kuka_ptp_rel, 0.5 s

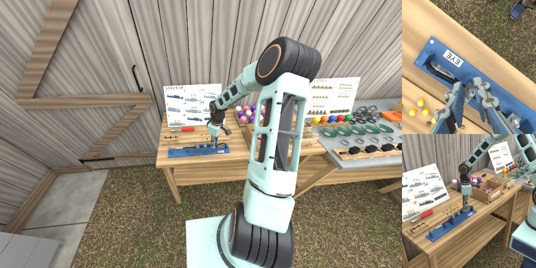R joints 23 41 26 107 -28 38 -30, 511 -16 82, 1 0 -100, -78 63 -1, 18. Torso joints 439. Base. Camera -1 125 725, 68 -8 -73, -12 -99 0

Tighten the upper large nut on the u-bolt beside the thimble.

PTP_REL {A1 -6.38, A2 -2.05, A3 -8.07, A4 0.77, A5 8.82, A6 -2.48, A7 24.94}
GRIP(8.7)
